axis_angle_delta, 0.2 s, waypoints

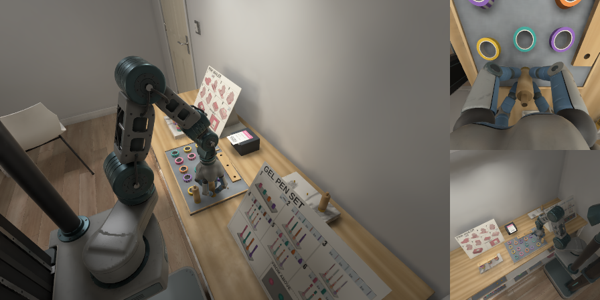R 410 184 48, 0 0 -100, 70 -72 0, 25, tips 0 -24 156, 24 0 157, 0 20 156, -20 0 156. Base. Camera 218 -404 757, 31 71 -64, 89 -44 -5

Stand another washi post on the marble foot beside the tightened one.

position: 0.0 0.0 0.0; gripper: 0.6; thumb: 0.0 1.7 -0.8; index: -2.6 0.0 -1.4; middle: 0.0 -2.4 -1.4; ring: 2.3 0.0 -1.3
